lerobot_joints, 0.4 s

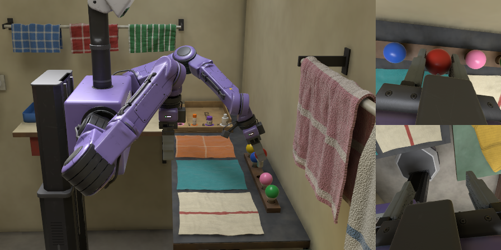R joints 153 87 70 139 11 -152 123, 270 -289 272, 0 0 -100, 0 -100 0, 94. L joints 115 17 60 89 -70 -69 87, 599 31 108, 42 -3 -91, -7 -100 0, 43. Torso joints 676. Base. Camera 283 -1377 735, 3 94 -34, 100 -3 1
{"right_j1.pos": 152.9, "right_j2.pos": 86.7, "right_j3.pos": 70.4, "right_j4.pos": 138.9, "right_j5.pos": 10.5, "right_j6.pos": -151.9, "right_j7.pos": 123.3, "right_grip.pos": 100, "left_j1.pos": 115.0, "left_j2.pos": 16.6, "left_j3.pos": 60.2, "left_j4.pos": 88.9, "left_j5.pos": -70.0, "left_j6.pos": -68.9, "left_j7.pos": 87.4, "left_grip.pos": 46, "t1.pos": 675.7, "forward.pos": 0.0, "left.pos": 0.0, "turn_left.pos": 0.0}

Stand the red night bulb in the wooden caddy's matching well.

{"right_j1.pos": 152.8, "right_j2.pos": 86.6, "right_j3.pos": 70.4, "right_j4.pos": 138.9, "right_j5.pos": 10.1, "right_j6.pos": -151.5, "right_j7.pos": 123.0, "right_grip.pos": 100, "left_j1.pos": 125.2, "left_j2.pos": 27.5, "left_j3.pos": 60.0, "left_j4.pos": 102.3, "left_j5.pos": -65.2, "left_j6.pos": -75.4, "left_j7.pos": 93.9, "left_grip.pos": 43, "t1.pos": 676.4, "forward.pos": 0.0, "left.pos": 0.0, "turn_left.pos": 0.0}
